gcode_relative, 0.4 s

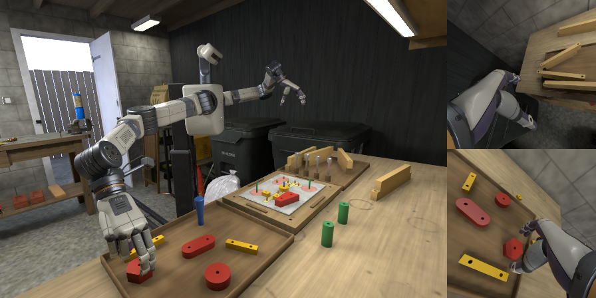R 77 -897 55, 0 0 -100, 79 -61 0, 75, tips 15 2 124, 23 92 126, 7 92 125, -10 40 66, -21 39 59. L 528 46 314, 0 0 -100, -100 0 0, 96, tips 15 12 123, 21 -106 124, 4 -106 125, -13 -107 122, -28 -104 102. Base. Camera 328 -1266 384, -15 96 -24, 99 14 -4

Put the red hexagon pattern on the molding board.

T1 G91 G1 X0.8 Y1.0 Z-22.4 A-0.1 B-0.5 C0.5 S59.9
T1 M100 (thumb) 0.1 6.0 0.0
T1 M100 (index) 0.0 -3.9 0.0
T1 M100 (middle) 0.0 -6.9 0.0
